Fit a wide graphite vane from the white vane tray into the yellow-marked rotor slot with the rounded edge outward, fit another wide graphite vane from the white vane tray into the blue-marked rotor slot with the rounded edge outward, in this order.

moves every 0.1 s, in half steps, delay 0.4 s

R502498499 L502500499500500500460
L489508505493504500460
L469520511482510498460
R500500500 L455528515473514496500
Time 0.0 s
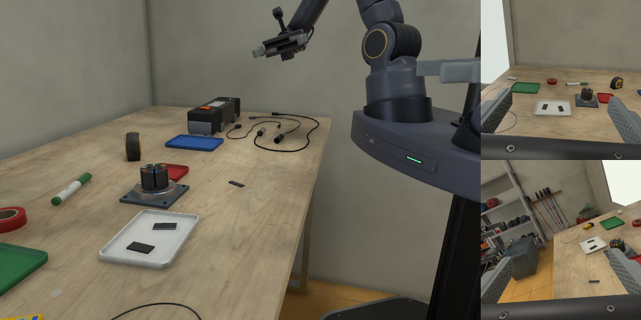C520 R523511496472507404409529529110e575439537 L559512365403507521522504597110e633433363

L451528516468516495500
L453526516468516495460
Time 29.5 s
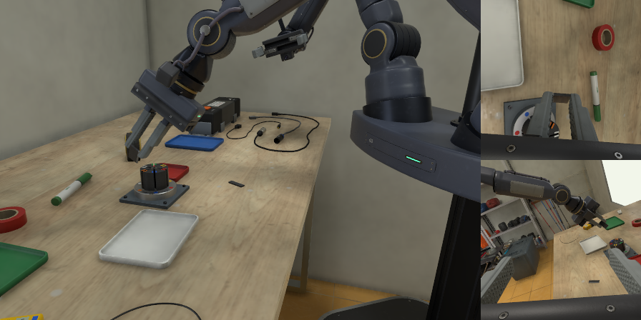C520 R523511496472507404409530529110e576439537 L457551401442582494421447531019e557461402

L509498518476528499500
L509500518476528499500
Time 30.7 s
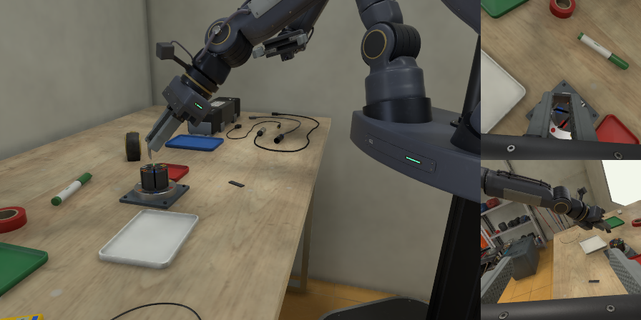C520 R523511496472507404409530529110e576439537 L460553413438577485461486591019e560461415

L504504499
hold
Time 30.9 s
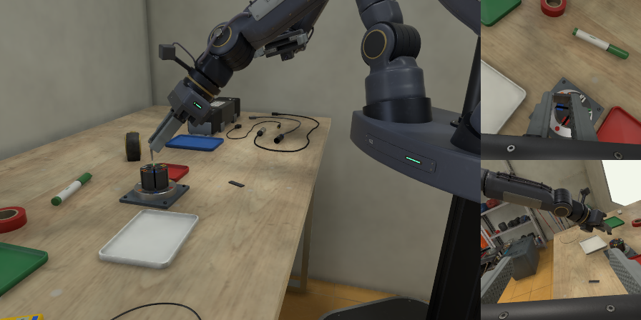C520 R523511496472507404409530529110e576439537 L461554414438577484470496595019e560461418

hold
L502500499
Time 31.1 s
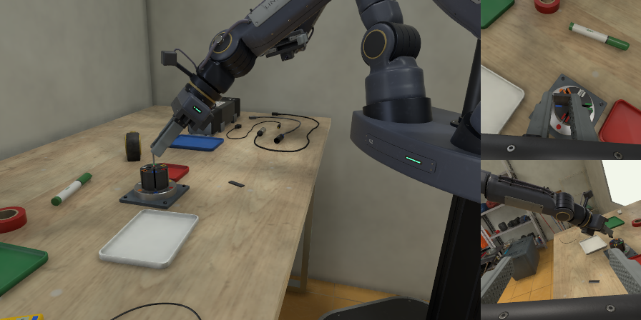C520 R523511496472507404409530529110e576439537 L461557416438576484475500597019e559463420

L500504500
L500508500500498500500
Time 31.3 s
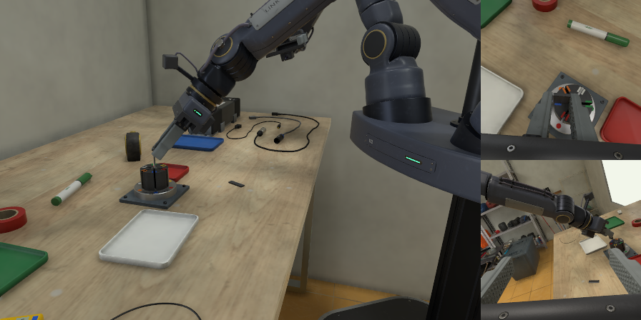C520 R523511496472507404409530529110e576439537 L462558416437576484476501597019e559464421

L502508499
L502508499
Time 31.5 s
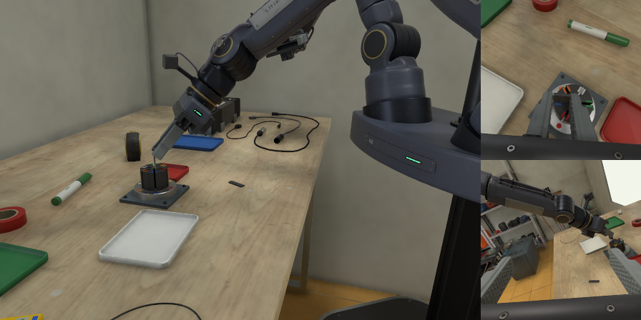C520 R523511496472507404409530529110e576439537 L462558416437576484476500597019e559464421

L502506499
hold
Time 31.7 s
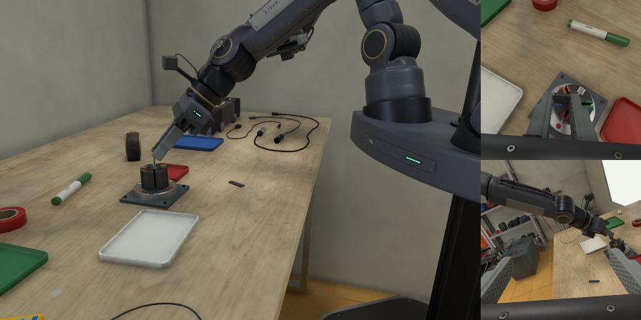C520 R523511496472507404409530529110e576439537 L461559416437576484475500597019e559464421

L502500499
hold
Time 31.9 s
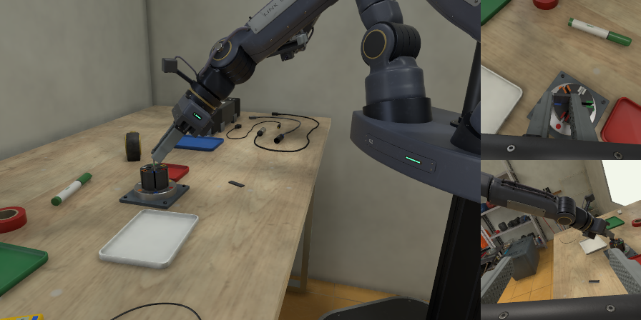C520 R523511496472507404409530529110e576439537 L461560416438576483475500597019e559465421

hold
L501498497
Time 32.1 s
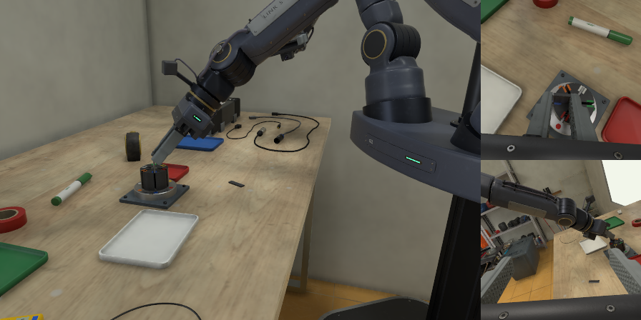C520 R523511496472507404409530529110e576439537 L461561416438576483475501597019e558466422

hold
hold
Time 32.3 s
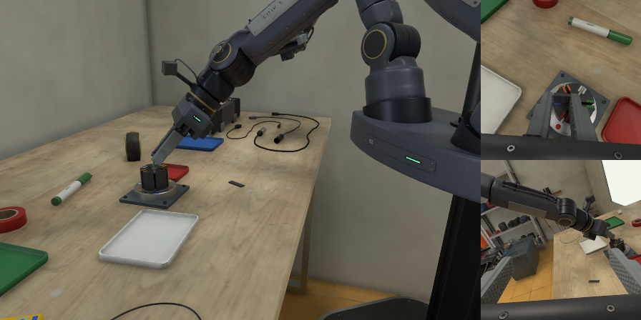C520 R523511496472507404409530529110e576439537 L461561416438576483475501597019e558466422

L502500499
hold
L503502501
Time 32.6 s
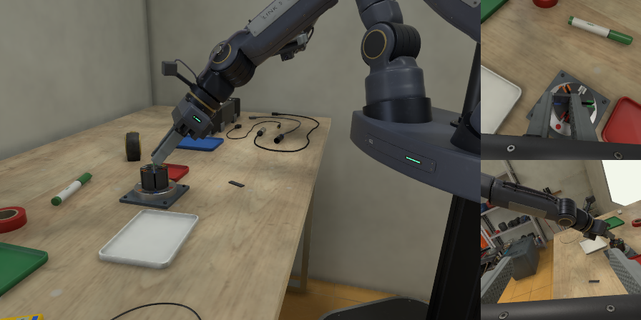C520 R523511496472507404409530529110e576439537 L461561416438576483475501597019e558466422

L503504501
L503508501
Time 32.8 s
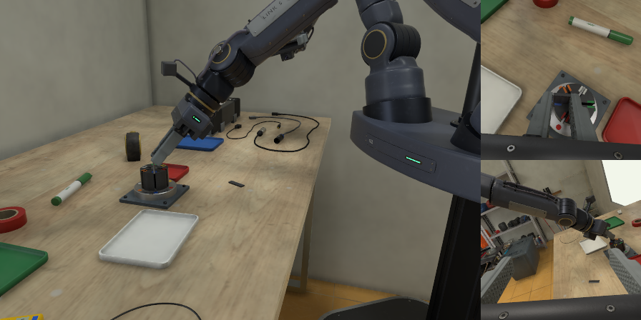C520 R523511496472507404409530529110e576439537 L461561416438576483475501597019e558466421

L503508501
L504508499
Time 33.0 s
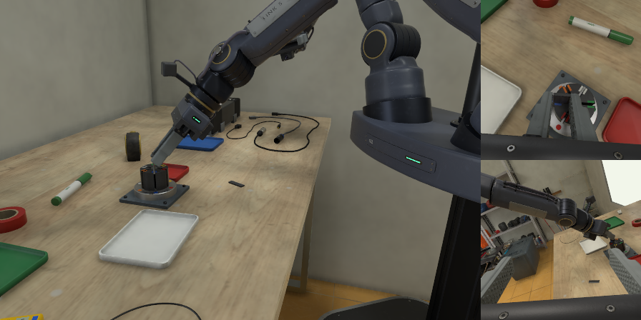C520 R523511496472507404409530529110e576439537 L461561416438576483475501597019e558466421

L503508498
L502506499
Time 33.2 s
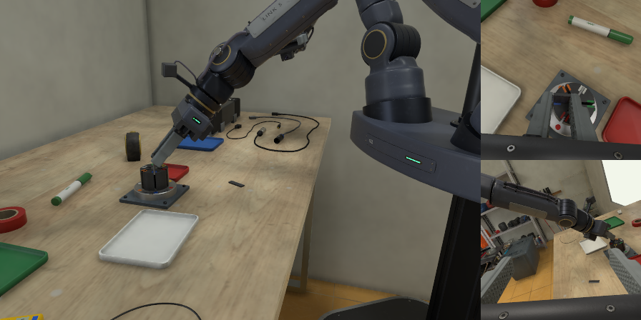C520 R523511496472507404409530529110e576439537 L461562416438576483475500597019e558467422

hold
hold
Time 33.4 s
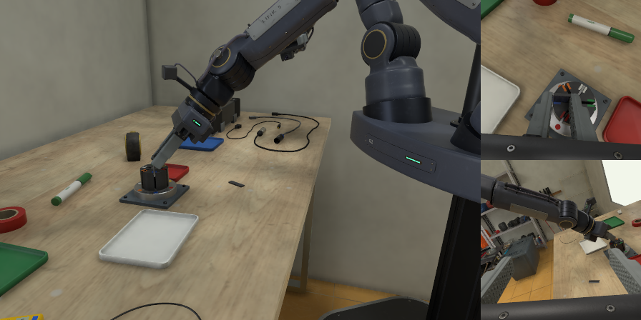C520 R523511496472507404409530529110e576439537 L461563416438576483475501597019e557468423

hold
L503500498507500486508
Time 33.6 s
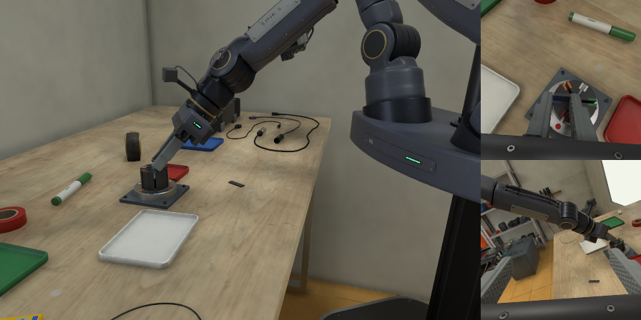C520 R523511496472507404409530529110e576439537 L461564416438576483475501597019e557468423

L503502498512500471500
L503500498514500467500
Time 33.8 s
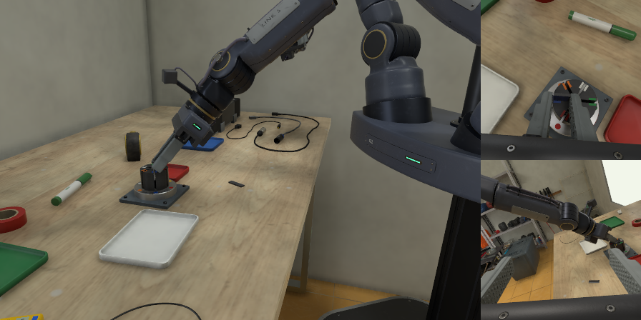C520 R523511496472507404409530529110e576439537 L461564416438576483475501597019e557468423

L503500498516502466500
L504500499516502466508
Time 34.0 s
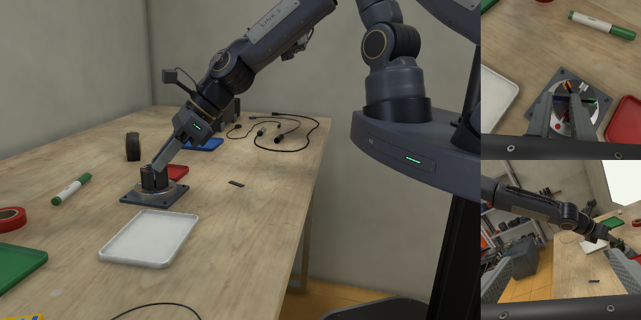C520 R523511496472507404409530529110e576439537 L461565417439577484475501597019e557468423

L503502498515502464500
L502506499513502465500
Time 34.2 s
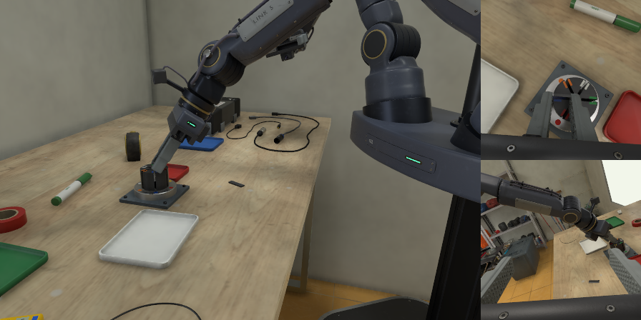C520 R523511496472507404409530529110e576439537 L461565416449585487474499597019e554468413

L502506499514502467500
L503504501511502473500
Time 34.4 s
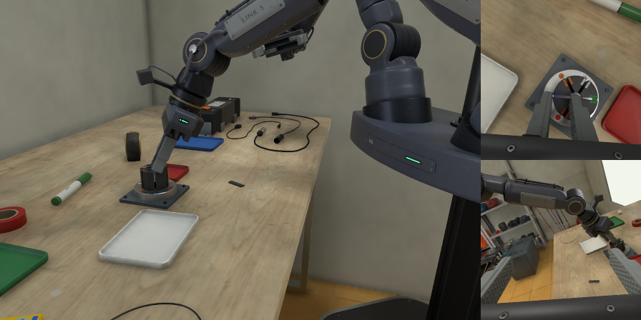C520 R523511496472507404409530529110e576439537 L461565416460591493475497597019e552471404

L504504499509502477500
L504504499506502484500
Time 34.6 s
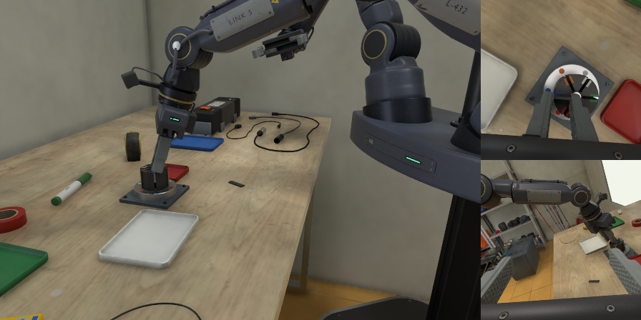C520 R523511496472507404409530529110e576439537 L461565416473596498475495597019e549477400

L506504498503500491500
hold
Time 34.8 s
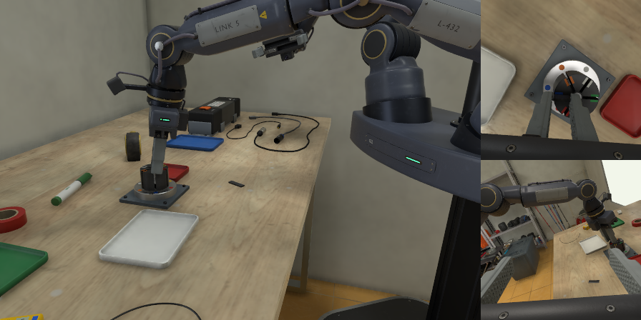C520 R523511496472507404409530529110e576439537 L461566416487599503475493597019e545491400

hold
L504500499500500500510
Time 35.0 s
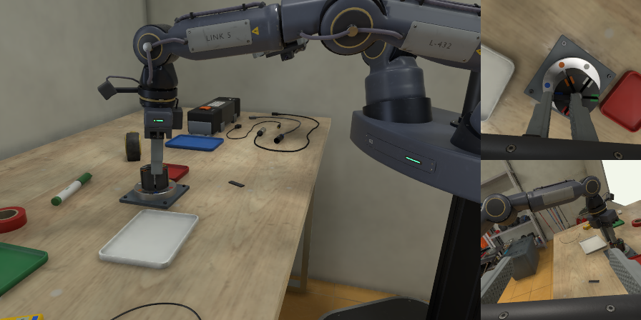C520 R523511496472507404409530529110e576439537 L461566416493600506475493597019e544496401

L504500499500500500504
hold
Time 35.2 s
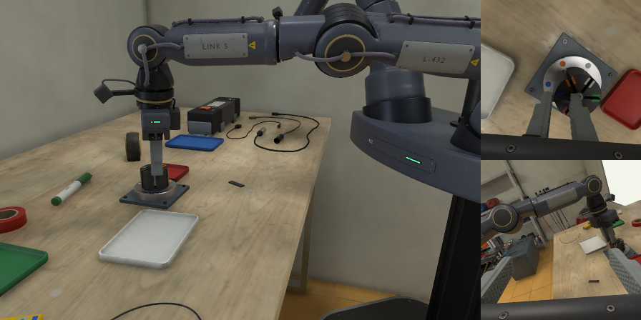C520 R523511496472507404409530529110e576439537 L462567416495600507475492596019e543504404

hold
L504500499500500500497
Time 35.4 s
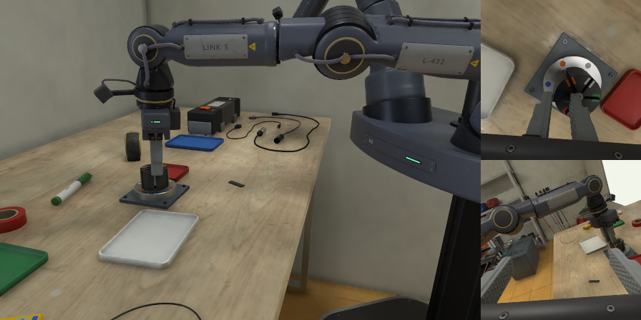C520 R523511496472507404409530529110e576439537 L462567416495600507475492596019e543505404

hold
hold
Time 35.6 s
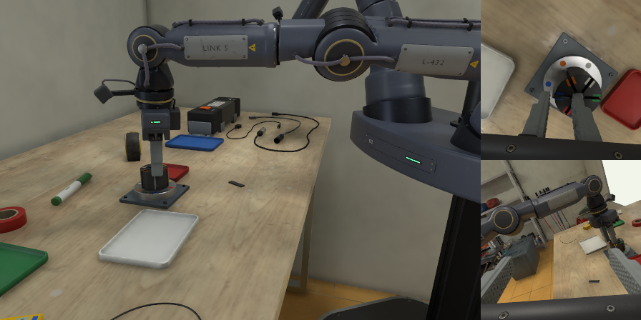C520 R523511496472507404409530529110e576439537 L462567416495600507475492596029e543506404

hold
hold
